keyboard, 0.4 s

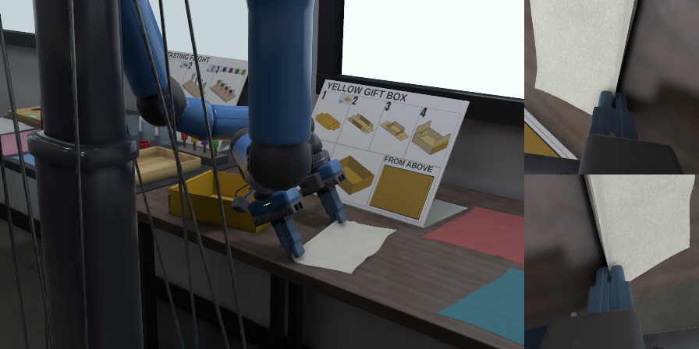R 69 536 1259, 41 88 -23, 77 -47 -43, 2. L 173 536 1447, 41 88 -23, -77 47 43, 2. Base. Camera 553, 0 29 96, 100 -1 0

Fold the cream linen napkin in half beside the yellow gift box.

R> a4 r5 w2 z16 L> a4 r5 w2 z18
